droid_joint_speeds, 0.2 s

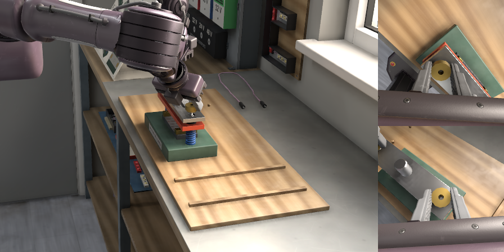R joints 91 52 -109 124 -32 -25 -76, 481 -44 152, 49 47 -74, 69 -72 -1, 29. L joints 109 32 -119 101 -69 12 22, 481 148 141, 0 0 -100, 71 -71 0, 29. Torso joints 764. Base. Camera 60 -1318 698, 28 87 -41, 95 -30 3

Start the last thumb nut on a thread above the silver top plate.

[-0.03, 0.00, -0.02, -0.01, 0.04, -0.01, -0.04, 1.00, 0.00, 0.00, 0.00, 0.00, 0.00, 0.00, 0.00, 1.00, 0.000, 0.000, 0.000, 0.00]
